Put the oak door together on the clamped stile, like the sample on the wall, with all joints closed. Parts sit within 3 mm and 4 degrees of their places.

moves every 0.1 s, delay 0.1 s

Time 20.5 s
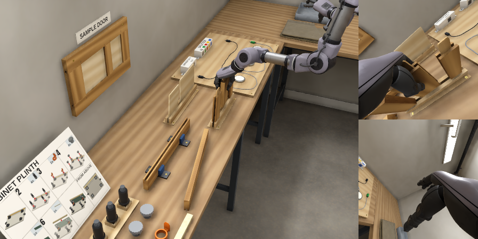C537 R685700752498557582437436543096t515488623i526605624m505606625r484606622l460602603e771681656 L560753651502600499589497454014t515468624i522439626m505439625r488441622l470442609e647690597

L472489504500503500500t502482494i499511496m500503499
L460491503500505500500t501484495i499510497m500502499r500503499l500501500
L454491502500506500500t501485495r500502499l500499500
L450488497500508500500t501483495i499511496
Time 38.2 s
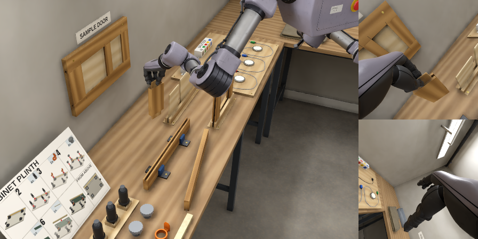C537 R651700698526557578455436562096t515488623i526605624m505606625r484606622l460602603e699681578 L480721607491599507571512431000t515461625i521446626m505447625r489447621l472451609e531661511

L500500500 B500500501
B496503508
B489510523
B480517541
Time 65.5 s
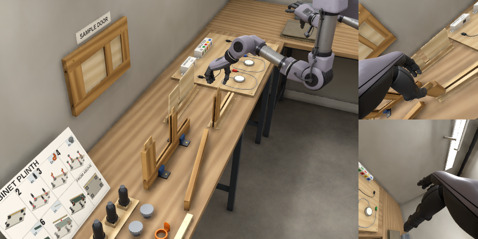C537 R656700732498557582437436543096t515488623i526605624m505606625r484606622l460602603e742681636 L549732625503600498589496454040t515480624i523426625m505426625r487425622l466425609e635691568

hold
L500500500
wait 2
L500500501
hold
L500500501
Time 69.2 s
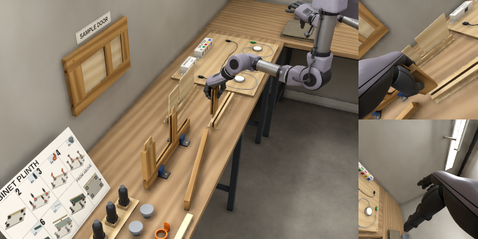C537 R656700732498557582437436543096t515488623i526605624m505606625r484606622l460602603e742681636 L544748623503600499589496454014t515466623i522437625m505438625r488439622l469441609e630691566

L459486483t504469486
L454485481t503471487i498519493m500509496
L454484482t503472487i499518493
L457485483t503472488
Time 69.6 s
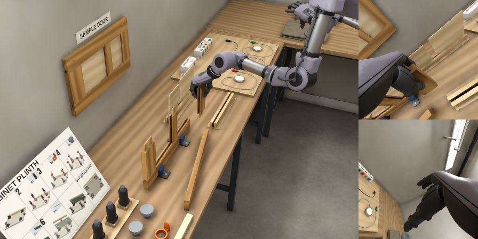C537 R656700732498557582437436543096t515488623i526605624m505606625r484606622l460602603e742681636 L526742616503600499589496454014t516467623i522437625m505438625r488439622l469441609e613688560

L464488486t503473489i499517494m500508497r500505498
L473494489t503472488i499518493
L482500493
L492509496
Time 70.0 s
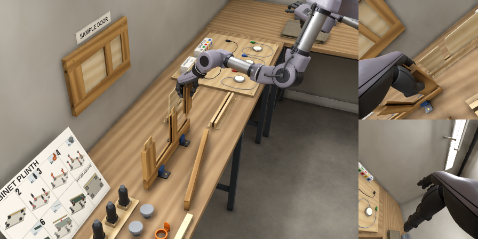C537 R656700732498557582437436543096t515488623i526605624m505606625r484606622l460602603e742681636 L514740611503600499589496454014t516467623i522437625m505438625r488440622l469441609e603684557

L497514499
L500511500t503470487m500509496
hold
hold
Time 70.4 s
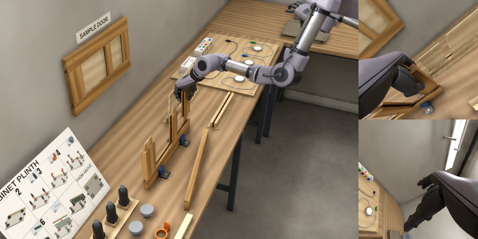C537 R656700732498557582437436543096t515488623i526605624m505606625r484606622l460602603e742681636 L513744611503600499589496454014t516467623i522437625m505438625r488439622l469441609e603685559

hold
L502505500501501500500
L502511500
L502513500501501500500
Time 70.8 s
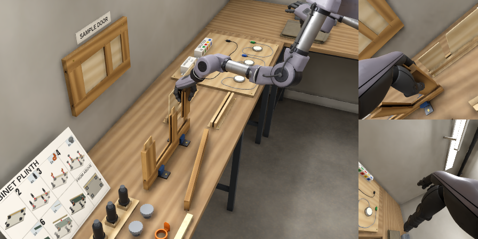C537 R656700732498557582437436543096t515488623i526605624m505606625r484606622l460602603e742681636 L514747611503600499588497453014t516467623i522437625m505438625r488439622l469441609e603685559

L501510500
L500505500
hold
hold
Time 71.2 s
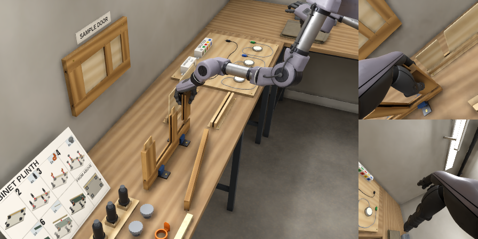C537 R656700732498557582437436543096t515488623i526605624m505606625r484606622l460602603e742681636 L514748611503600500588497453014t516467623i522437625m505438625r488440621l469441609e603685560

hold
L501505500
L501509499
L502513499
L504517498t503469486i499519493
L504519498t504467484i499518493
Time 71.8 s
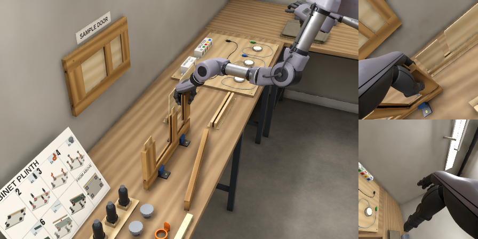C537 R655700732498557582437436543096t515488623i526605624m505606625r484606622l460602603e742681636 L513750611503600500588498453014t516467624i522438625m505439624r488440621l469441609e603685561

L504518498t504466483
L504515498
hold
hold
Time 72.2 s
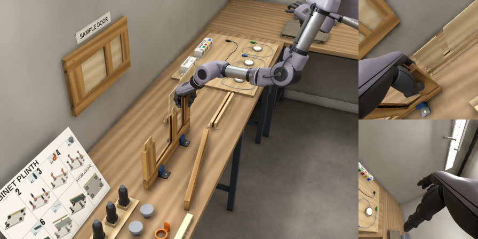C537 R655701732498557582437436543096t515488623i526605624m505606625r484606622l460602603e742681636 L513753611503600500588498453014t516467623i522438625m505439624r488440621l469441609e603685562

Lt504465483i498519493
L504509498
L505513498
L505516497
L506519497t504466484
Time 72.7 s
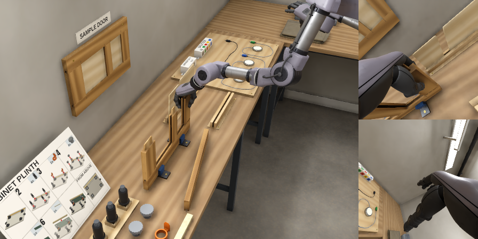C537 R655700732498557582437436543096t515488623i526605624m505606625r484606622l460602603e742681636 L513754611502600500588498453014t516467623i522438625m505439624r488440621l469441609e604686563

L506519497
hold
L507518497t504467484i499517493r500503499
hold
hold
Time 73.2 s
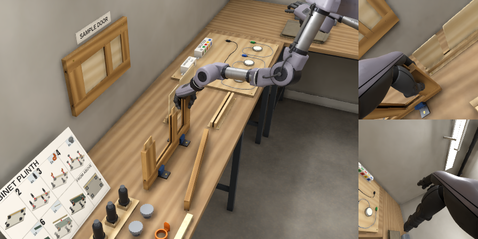C537 R655701732498557582437436543096t515488623i526605624m505606625r484606622l460602603e742681636 L513755611502600500588498453014t515468623i522439624m505440623r488441621l469441609e603686563

L505509498t502482494i499508497m500503499r500501500
L502501500t500499500i500499500m500499500r500499500
L501500500t500501500l500499500
Li500499500r500499500
L500500500m500499500r500499500l500498500
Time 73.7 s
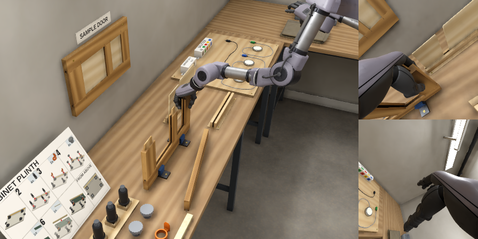C537 R656700732498557582437436543096t515488623i526605624m505606625r484606622l460602603e742681636 L513754611503600500588497453018t515470624i522437624m505438624r488440621l469440609e603686563

L500499500t500500499i500499500r500499500l500498500
L500490501t500504500i500496500m500495500r500495500l499495500
L500480500t500510501i501491501m500491501r499490500l498489500
L499468500t500510501i501490501m500489501r499488501l497487500
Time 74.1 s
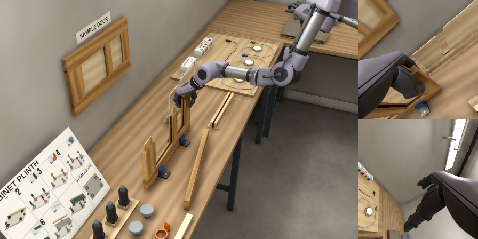C537 R656700732498557582437436543096t515488623i526605624m505606625r484606622l460602603e742681636 L513749611503600500588497453032t515477624i523430625m505431624r487432621l467431609e603685561

L499460500m500493501l498491500
L500455500t500502500i500498500
L500458499
L500466500
